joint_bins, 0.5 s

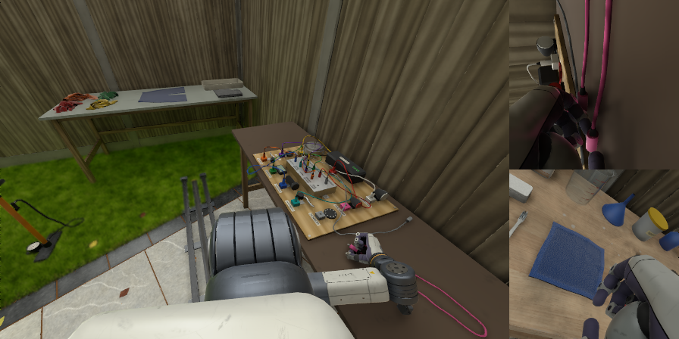R joints -46 70 68 124 79 -79 16, 391 -472 1064, 0 0 -100, 100 0 0, 6, tips 18 32 106, 18 62 108, 7 44 74, -10 40 66, -22 39 59. L joints 3 14 -3 103 -45 -94 13, 428 449 802, -43 63 -65, -82 -57 -1, 10, tips 16 -29 106, 18 -65 107, 6 -43 74, -9 -40 66, -21 -39 60. Torso joints 703. Base. Head 85 36. Camera 56 86 1430, 7 81 -59, 100 -9 0

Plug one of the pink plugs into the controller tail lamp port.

128 128 128 128 128 128 128 18 128 128 128 128 128 128 128 128 128 128 128 128 128 128 128 127 128 128 128 128 128 128 7 128 124 128 128 132 128 128 128 128 128 128 128 128 128 128 128 128 128 128 128 128
